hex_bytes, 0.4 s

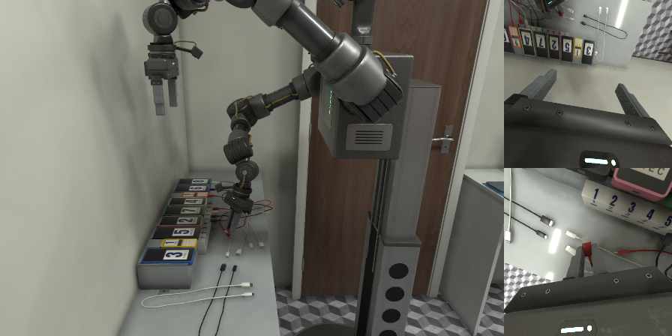R -76 622 1098, -28 94 -19, -56 0 83, 15. L -221 163 919, 0 100 0, -6 0 -100, 110. Base. Camera 1502, 0 34 94, 100 0 0

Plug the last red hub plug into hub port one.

91F7D29BD63D7EFCA9FFF800800800800800800000800800800
